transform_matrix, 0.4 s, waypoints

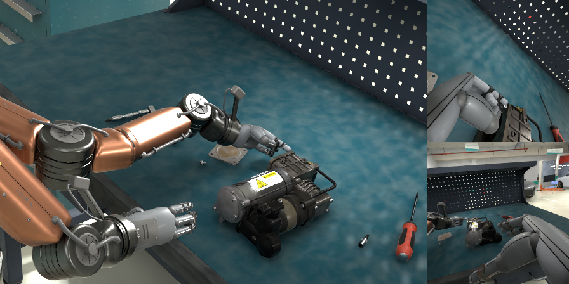R 503 -84 178, -4 86 -51, 97 16 18, 81, tips 13 -10 103, 18 89 104, 3 90 105, -11 90 102. L 722 298 78, 92 -36 -17, -25 -85 46, 0, tips 18 -37 67, 15 -42 105, 5 -37 63, -9 -34 56. Camera 591 -946 874, -1 84 -54, 99 8 9
right matrix: -0.230 0.972 -0.045 0.503 0.490 0.155 0.858 -0.084 0.841 0.176 -0.512 0.178; gripper: 0.081; thumb: 0.013 -0.010 0.103; index: 0.018 0.089 0.104; middle: 0.003 0.090 0.105; ring: -0.011 0.090 0.102
left matrix: 0.311 -0.250 0.917 0.722 0.377 -0.853 -0.360 0.298 0.872 0.458 -0.171 0.078; gripper: 0.000; thumb: 0.018 -0.037 0.067; index: 0.015 -0.042 0.105; middle: 0.005 -0.037 0.063; ring: -0.009 -0.034 0.056

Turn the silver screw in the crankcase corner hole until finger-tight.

right matrix: -0.230 0.972 -0.044 0.503 0.490 0.155 0.858 -0.085 0.841 0.176 -0.512 0.177
left matrix: 0.318 -0.250 0.915 0.721 0.376 -0.852 -0.364 0.298 0.870 0.459 -0.177 0.063; thumb: 0.018 -0.038 0.067; index: 0.015 -0.040 0.104
